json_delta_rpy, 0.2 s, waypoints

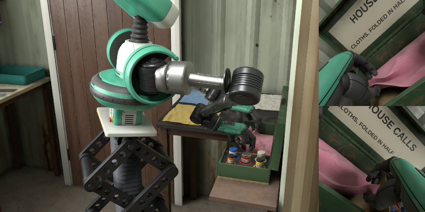R 398 -202 828, 35 -24 -91, 79 -45 42, 21, tips 15 29 124, 24 65 126, 6 65 126, -10 40 66, -22 39 59. L 509 -48 830, 35 -24 -90, -68 60 -42, 21, tips 15 -29 125, 23 -64 125, 7 -65 125, -10 -40 66, -21 -39 59. Base. Camera -241 -1381 1487, 24 91 -34, 96 -26 -3

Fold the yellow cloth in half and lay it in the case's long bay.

{"right": {"position": {"x": -3.1, "y": 1.8, "z": 11.1}, "rotation": {"roll": 0.4, "pitch": 0.7, "yaw": 0.0}, "thumb": {"thumb_x": 0.0, "thumb_y": 0.1, "thumb_z": 0.0}, "index": {"index_x": 0.0, "index_y": -0.1, "index_z": 0.0}, "middle": {"middle_x": 0.3, "middle_y": -0.1, "middle_z": -0.4}, "ring": {"ring_x": 0.0, "ring_y": 0.0, "ring_z": 0.1}, "little": {"little_x": 0.1, "little_y": 0.0, "little_z": 0.1}}, "left": {"position": {"x": -2.7, "y": 2.6, "z": 10.6}, "rotation": {"roll": 0.6, "pitch": 0.6, "yaw": -0.3}, "thumb": {"thumb_x": 0.0, "thumb_y": 0.0, "thumb_z": -0.2}, "index": {"index_x": 0.1, "index_y": -0.4, "index_z": 0.0}, "middle": {"middle_x": -0.1, "middle_y": -0.2, "middle_z": 0.1}, "ring": {"ring_x": 0.0, "ring_y": -0.1, "ring_z": 0.2}, "little": {"little_x": 0.3, "little_y": 0.0, "little_z": 0.0}}}
